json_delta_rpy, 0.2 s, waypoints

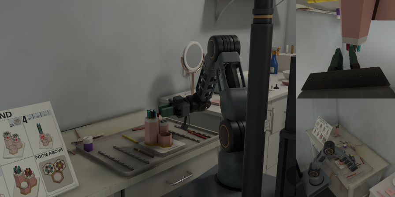R 447 -70 143, 45 89 -12, -89 42 -18, 20. Base. Camera -386 956 537, 65 -72 -25, -75 -66 -2

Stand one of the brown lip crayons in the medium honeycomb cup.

{"arm": {"position": {"x": 6.8, "y": -4.4, "z": 1.5}, "rotation": {"roll": -6.7, "pitch": -2.8, "yaw": 6.8}}, "base": {"forward": -0.2, "left": 0.0, "turn_left": 0.0}}
